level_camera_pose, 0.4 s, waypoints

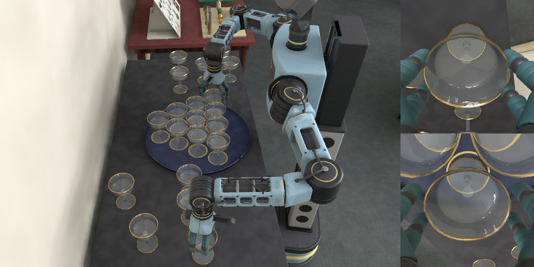R 49 973 1267, 0 100 0, -89 0 46, 91, tips 19 -53 131, 19 53 132, -19 53 131, -19 -54 132. L -3 976 578, 0 100 0, -24 0 -97, 69, tips 19 42 131, 19 -43 131, -19 -45 131, -19 42 131. Base. Camera 1080, -1 69 73, 100 1 0
R512743567500600500411500546091t500500500i500500500m500500500r500500500 L499744394500600500476500403069t500500500i500500500m500500500r500500500 B500500500

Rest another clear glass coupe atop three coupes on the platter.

R512735568499600501411499546091t500499500 L499728396500600500476500403054t500493500i500514500m500515500r500487499
